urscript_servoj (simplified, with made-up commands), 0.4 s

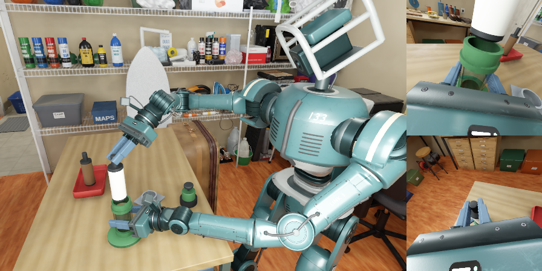R joints 79 54 -66 108 -128 65 44, 600 -215 281, 80 16 -58, 20 -98 0, 17. L joints 48 -10 -62 49 -140 6 -2, 607 -225 71, 62 -76 -20, -78 -63 0, 55. Torso joints 432. Base. Camera 745 405 628, -53 -74 -42, -82 57 2
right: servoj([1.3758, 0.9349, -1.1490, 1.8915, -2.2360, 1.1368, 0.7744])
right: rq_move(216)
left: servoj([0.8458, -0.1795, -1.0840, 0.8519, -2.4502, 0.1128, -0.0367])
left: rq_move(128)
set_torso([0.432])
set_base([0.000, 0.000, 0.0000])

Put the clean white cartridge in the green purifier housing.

right: servoj([1.3392, 0.9446, -1.1574, 1.9037, -2.2702, 1.1090, 0.7915])
right: rq_move(254)
left: servoj([0.8490, -0.1804, -1.0933, 0.8372, -2.4419, 0.1100, -0.0345])
left: rq_move(150)
set_base([0.000, 0.000, -0.0001])
